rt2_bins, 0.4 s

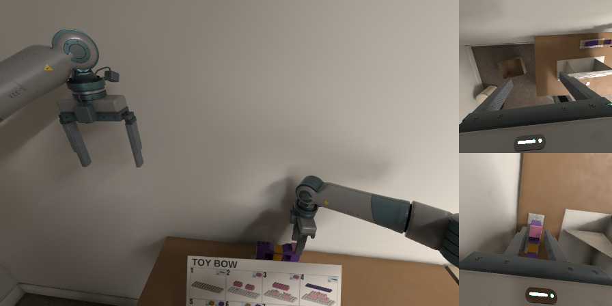R 644 -236 893, 0 0 -100, -100 8 0, 48. L 599 313 1279, 0 0 -100, 0 -100 0, 128. Base. Camera 148 2 1568, 86 1 -50, 2 -100 0

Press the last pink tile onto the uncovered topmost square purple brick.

0 96 85 150 133 128 139 160 128 128 128 128 128 128 0 128 128 128
